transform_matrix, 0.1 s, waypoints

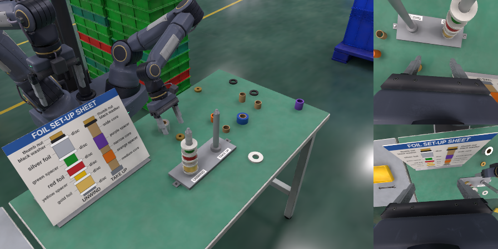R 372 -246 1215, 0 0 -100, 0 100 0, 110. L 463 73 934, 44 2 -90, 4 -100 0, 74. Base. Camera 1154 -540 1699, -55 54 -64, 73 68 -4
right matrix: -1.000 0.002 -0.001 0.372 0.002 1.000 0.002 -0.246 0.001 0.002 -1.000 1.215; gripper: 0.110
left matrix: 0.898 0.045 0.438 0.463 0.042 -0.999 0.016 0.073 0.438 0.004 -0.899 0.934; gripper: 0.074
base: 0.000 0.000 0.000

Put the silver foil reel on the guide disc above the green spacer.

right matrix: -1.000 0.002 0.000 0.372 0.002 1.000 0.001 -0.246 0.000 0.001 -1.000 1.215
left matrix: 0.979 0.046 0.201 0.394 0.046 -0.999 0.004 0.107 0.201 0.005 -0.980 0.904; gripper: 0.068
